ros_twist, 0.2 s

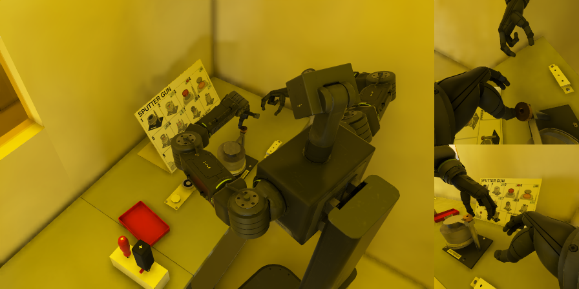R 471 -330 181, -17 67 -72, 93 35 10, 42, tips 13 12 104, 20 67 105, 5 67 105, -8 34 56, -18 33 50. L 498 -202 182, 0 1 -100, -53 85 1, 48, tips 7 -10 104, 20 -71 105, 6 -71 105, -9 -34 55, -18 -33 50. Base. Camera -236 588 1249, 50 -44 -75, -66 -75 0

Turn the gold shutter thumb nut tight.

right_twist: {linear: {x: 0.000, y: -0.002, z: -0.001}, angular: {x: 0.00, y: 0.00, z: 0.00}}
right_gripper: {position: 0.042}
right_thumb: {thumb_x: 0.000, thumb_y: 0.000, thumb_z: 0.000}
right_index: {index_x: 0.000, index_y: 0.000, index_z: 0.000}
right_middle: {middle_x: 0.000, middle_y: 0.000, middle_z: 0.000}
right_ring: {ring_x: 0.000, ring_y: 0.000, ring_z: 0.000}
right_little: {little_x: 0.000, little_y: 0.000, little_z: 0.000}
left_twist: {linear: {x: -0.041, y: -0.027, z: 0.000}, angular: {x: 0.00, y: 0.00, z: 0.00}}
left_gripper: {position: 0.043}
left_thumb: {thumb_x: 0.006, thumb_y: -0.006, thumb_z: 0.000}
left_index: {index_x: 0.000, index_y: 0.000, index_z: 0.000}
left_middle: {middle_x: 0.000, middle_y: 0.000, middle_z: 0.000}
left_ring: {ring_x: 0.000, ring_y: 0.000, ring_z: 0.000}
left_little: {little_x: 0.000, little_y: 0.000, little_z: 0.000}
cmd_vel: {linear: {x: 0.000, y: 0.000}, angular: {z: 0.00}}
